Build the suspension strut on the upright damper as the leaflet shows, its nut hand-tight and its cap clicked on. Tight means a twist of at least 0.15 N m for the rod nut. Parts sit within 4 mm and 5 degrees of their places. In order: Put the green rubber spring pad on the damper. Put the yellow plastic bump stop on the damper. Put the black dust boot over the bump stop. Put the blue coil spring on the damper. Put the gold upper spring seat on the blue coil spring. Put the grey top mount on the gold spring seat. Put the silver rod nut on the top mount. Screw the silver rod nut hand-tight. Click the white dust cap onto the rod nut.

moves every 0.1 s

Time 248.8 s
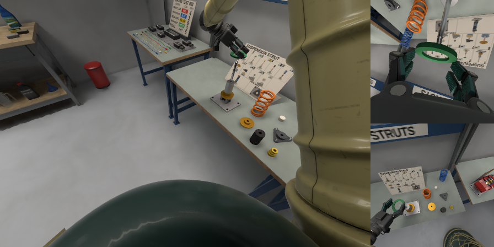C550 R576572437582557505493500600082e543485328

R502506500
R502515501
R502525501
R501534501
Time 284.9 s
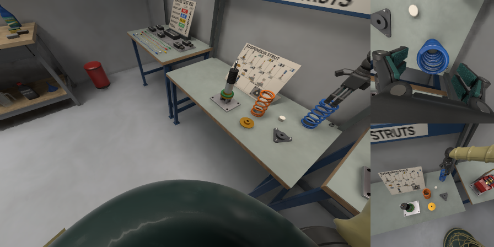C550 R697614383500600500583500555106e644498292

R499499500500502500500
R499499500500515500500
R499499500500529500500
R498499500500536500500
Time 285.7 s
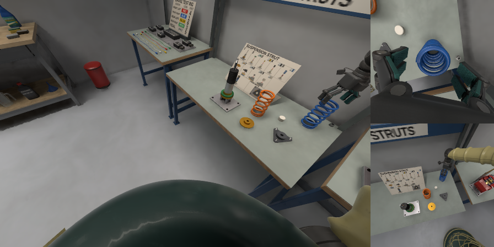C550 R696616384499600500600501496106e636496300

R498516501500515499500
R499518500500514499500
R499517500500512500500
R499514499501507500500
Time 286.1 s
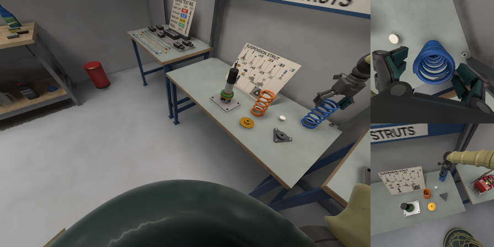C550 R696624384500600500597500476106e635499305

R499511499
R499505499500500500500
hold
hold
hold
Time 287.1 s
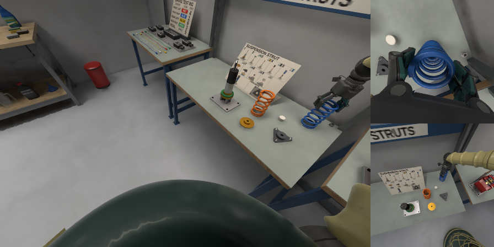C550 R697626384500600500597500475083e636501306

hold
hold
hold
hold
R499495500
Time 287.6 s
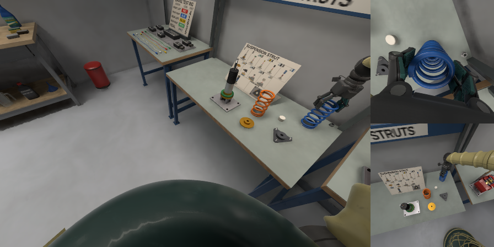C550 R697626384500600500597500475083e636500306

R497488501
R493476503
R487465504501499500500
R478457508501497499500
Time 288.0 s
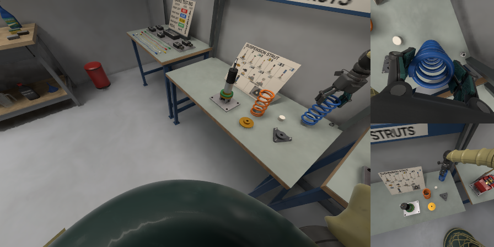C550 R692618385500600500597501476083e631496304

R470451511500496499500
R463451515500494500500
R459454516500492500500
R458459515500491500500
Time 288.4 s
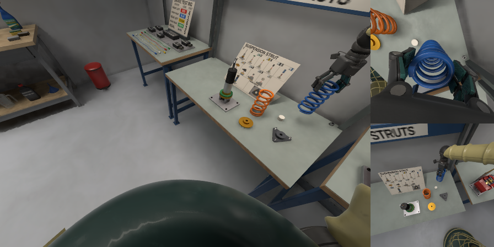C550 R677600392500600500599500486083e619485302

R459462517500491500500
R461465517500491500500
R463468517500491500500
R465470517501491500500
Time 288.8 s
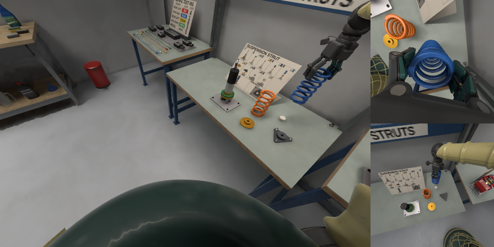C550 R662586399500600499600500500083e614479302

R463470517501491501500
R458467517500491500500
R455466517500491500500
R455468518501491500500
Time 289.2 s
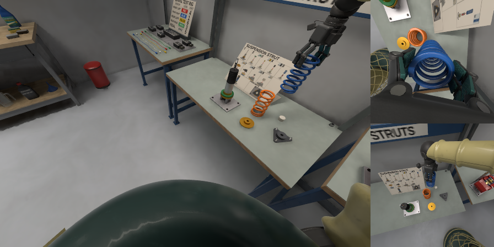C550 R644573407500600500599500514083e606474302

R458469518501491500500
R459471517500491500500
R457470517500491500500
R456470517500491500500
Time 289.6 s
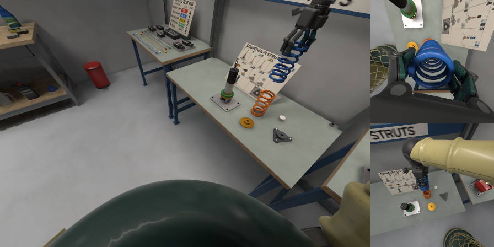C550 R626562415500600500596500528083e597471303

R456470518501491500500
R457472518501491500500
R457472518500491500500
R456472518500491500500
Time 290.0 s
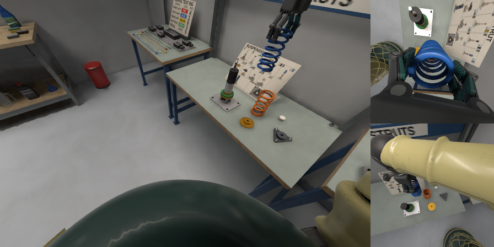C550 R608551423500600500591500541083e588471307

R455473518501491500500
R455474518501491500500
R456475517500492500500
R459479517500493500500
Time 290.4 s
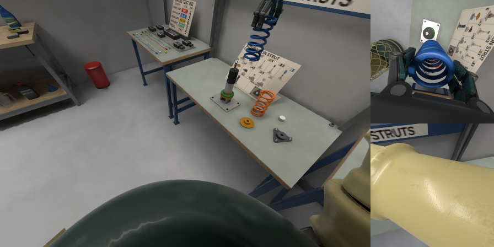C550 R589541432500600499585500552083e579472312

R463483515501495501500
R470488512501497501500
R477494508
R485500505
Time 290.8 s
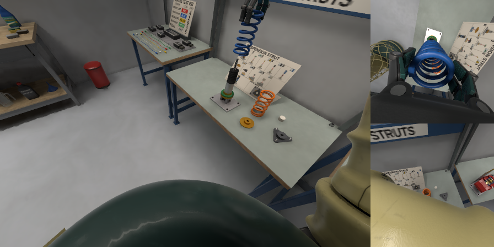C550 R577539437500600500583500555083e573475317

R492502502
R497500500
hold
hold
hold
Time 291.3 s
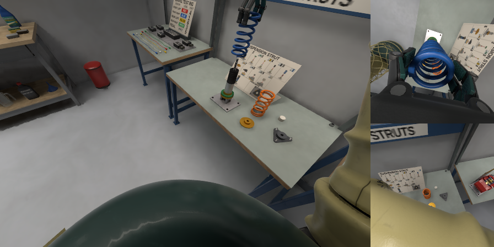C550 R576540438500600500583500555083e571475318

hold
hold
hold
R500496498
R500496497
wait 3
R499496499
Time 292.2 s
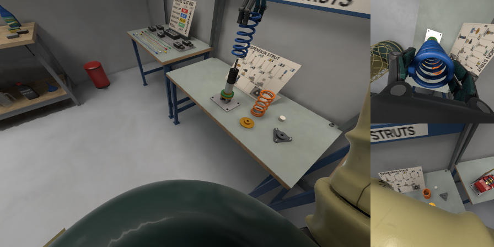C550 R576540437500600500583500555083e572475317

R499500500500500498500
R499507500501500497500
R498519500500500498500
R499528499
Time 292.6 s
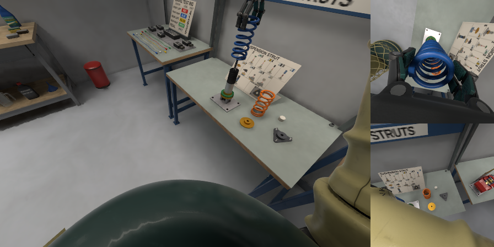C550 R576545438502600501583497555083e570475318

R501534500
R501535500
R499529499
R499523498
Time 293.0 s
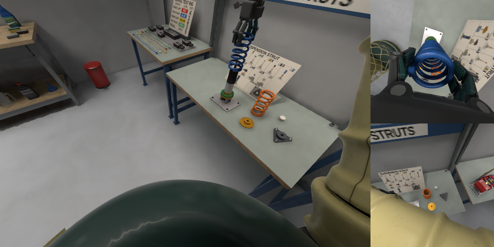C550 R576562438502600501583498555083e571478320

R499526498
R500535498
R500542499
R499543499
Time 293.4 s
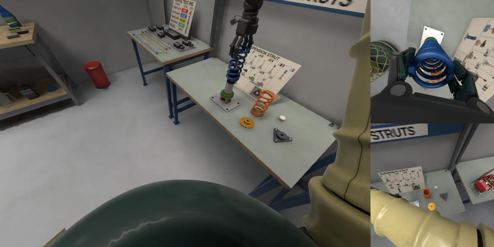C550 R576578438502600501583498555083e571481324

R499542498
R499539499
R499531499
R499521499
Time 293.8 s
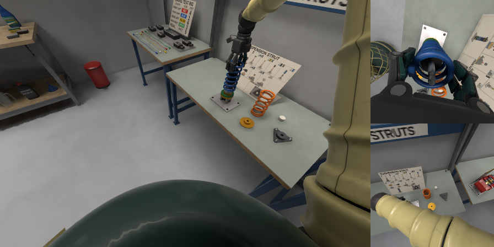C550 R576596438502600501583498555083e572487330

R499513498
R499510498
R499507499
R499505499
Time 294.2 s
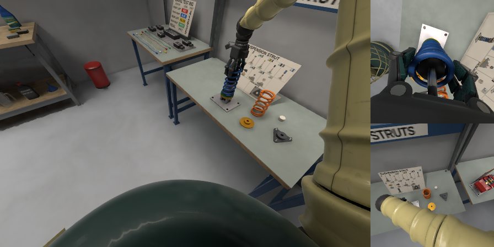C550 R576603438502600501583498555083e572490332

R500501499
hold
hold
R500497500500500500500
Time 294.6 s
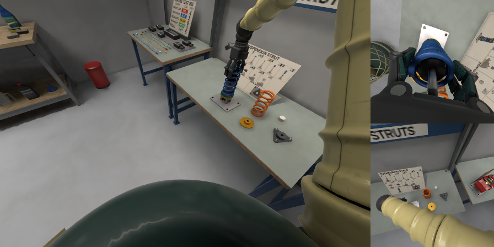C550 R576604438502600501583498555083e572490332

hold
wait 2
R500496499
hold
hold
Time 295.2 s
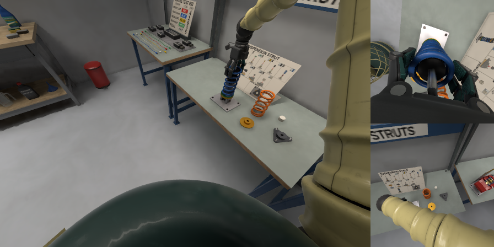C550 R576604438502600501583498555083e573490332

R499496500
R499496499500500500500
hold
R500496499
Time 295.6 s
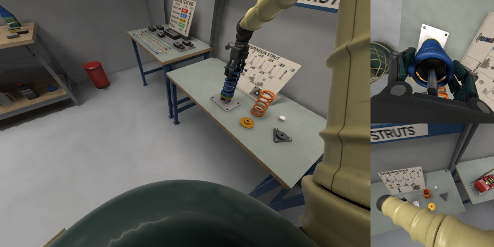C550 R576604438502600501583498555083e572490332

hold
hold
R499499499500500500523
hold
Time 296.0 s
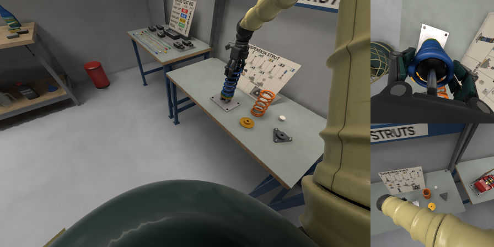C550 R576604438502600501583498555083e573490332

hold
hold
hold
hold
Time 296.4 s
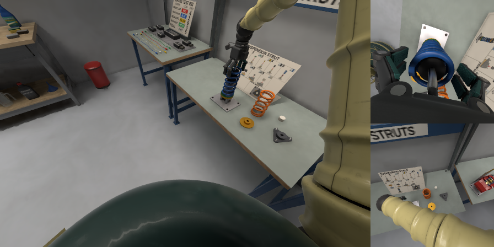C550 R576604438502600501583498555106e573490332

hold
hold
R500500500
hold
R500500501500500499500
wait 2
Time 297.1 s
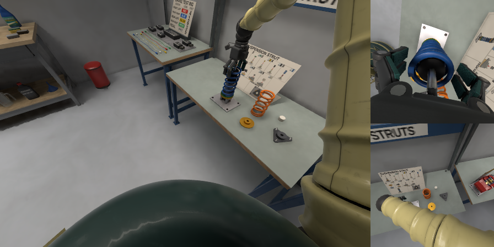C550 R576604438503600501583497555106e572490332

hold
R500497499498499501500
R500491499
R500480499499500501500
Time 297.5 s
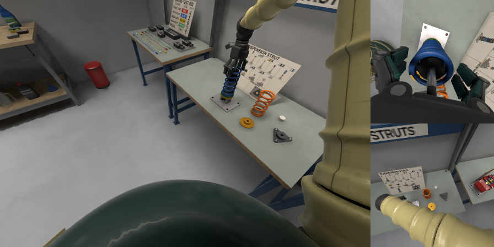C550 R576603438502600499583499556106e573490332

R501469495
R505463486
R510465476
R515485466
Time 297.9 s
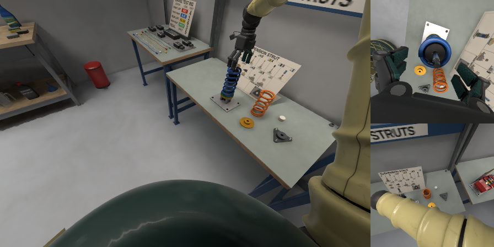C550 R578590434501600499583500556106e575481324

R517508459
R518525459
R517532462
R515535464
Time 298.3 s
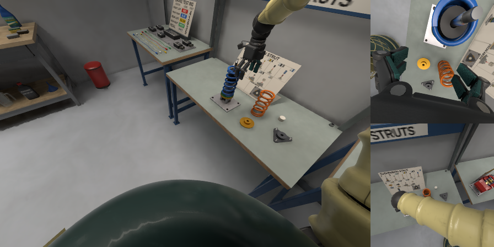C550 R585597415501600499583500556106e580475315

R514537465
R514538467500500500500
R513540468
R513541469
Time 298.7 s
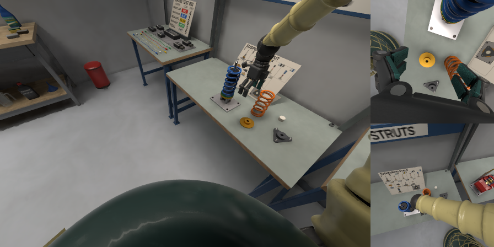C550 R591614400501600499583500556106e586475313

R512542470
R511543473
R510543476
R507540482500500501500
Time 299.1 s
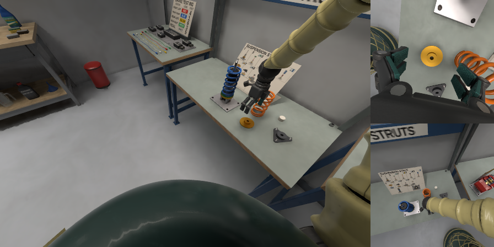C550 R596633388501600499583500556106e590480318

R505534488
R503524494
R500514498
R499506499
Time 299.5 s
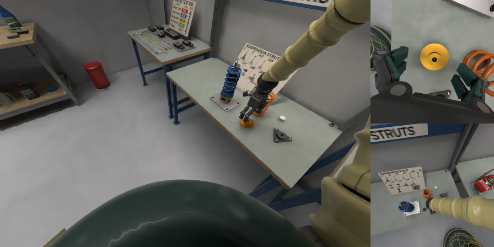C550 R598645385500600499583501556106e592485322

hold
hold
R500499500
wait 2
R502500501500500500460
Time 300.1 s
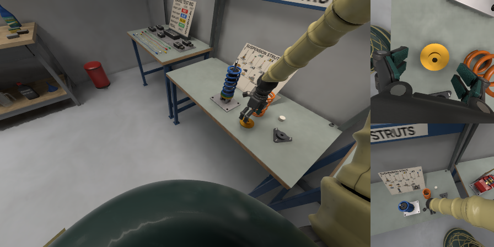C550 R598645385500600499583500556106e593486323

R503502501501500500460
R504510501501500500460
R505517501
R503519501
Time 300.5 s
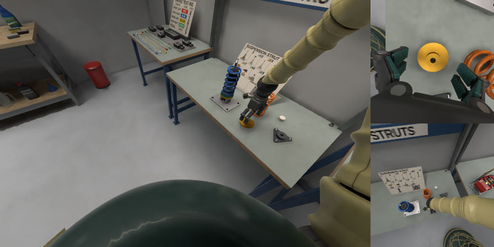C550 R600649385500600500583500556104e594489325

R501517500500500500460
R499513499500500499473
R499509500
R499504500
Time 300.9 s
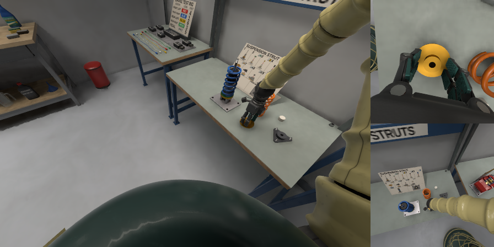C550 R600655385501600500583500556060e594493328

R500501499
hold
hold
hold
